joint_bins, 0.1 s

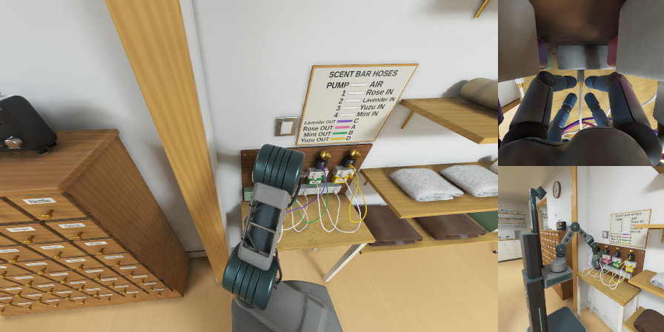R joints -53 82 26 116 -6 22 110, 547 -49 109, 29 -5 -95, -70 -69 -18, 27, tips 0 -23 157, 23 0 158, 0 23 158, -24 0 158. Torso joints 550. Base. Camera 24 154 810, 75 -8 -66, -11 -99 0

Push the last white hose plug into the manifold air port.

127 132 122 133 127 129 126 43 128 128 128 128 128 128 128 128 128 129 128 128 128 128 128 128
